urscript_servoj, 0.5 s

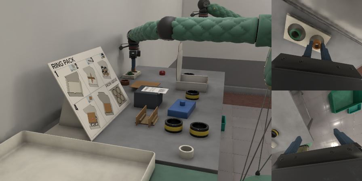R joints 46 75 -26 113 -92 113 -148, 626 -553 249, 0 0 -100, 0 -100 0, 110. L joints 91 4 -103 55 98 -80 69, 971 -106 51, 0 0 -100, 34 -94 0, 27. Torso joints 603. Base. Camera 200 1559 457, 39 -87 -29, -91 -41 1
servoj([0.8085, 1.3066, -0.4566, 1.9798, -1.6045, 1.9757, -2.5823]) # right
rq_move(0) # right
servoj([1.5809, 0.0782, -1.7909, 0.9525, 1.7039, -1.3900, 1.2100]) # left
rq_move(193) # left
set_torso([0.603])
set_base([0.000, 0.000, 0.0000])

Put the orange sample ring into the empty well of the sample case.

servoj([1.5682, 0.0769, -1.7914, 0.9502, 1.6949, -1.3811, 1.2102]) # left
rq_move(212) # left
set_base([0.000, 0.000, -0.0001])
